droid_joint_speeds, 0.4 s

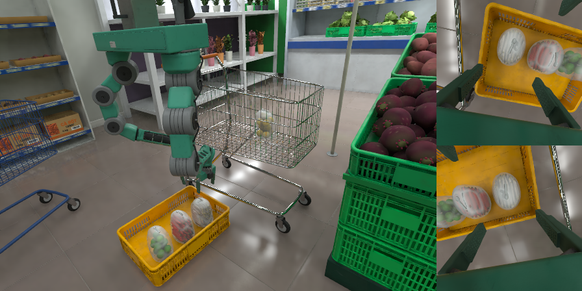R joints -35 -41 19 94 31 -78 -35, 179 -68 364, 1 18 -98, 100 -1 1, 104. L joints -35 -52 41 79 30 -74 -39, 179 68 364, 0 -18 -98, -100 1 0, 104. Torso joints 56. Base. Camera -563 -981 1220, 62 65 -45, 70 -72 -7

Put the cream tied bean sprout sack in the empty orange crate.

[0.00, -0.02, 0.01, 0.03, 0.01, -0.03, 0.02, 0.00, 0.00, -0.03, 0.01, 0.03, 0.01, -0.03, 0.02, 0.00, 0.000, 0.000, 0.000, 0.000]
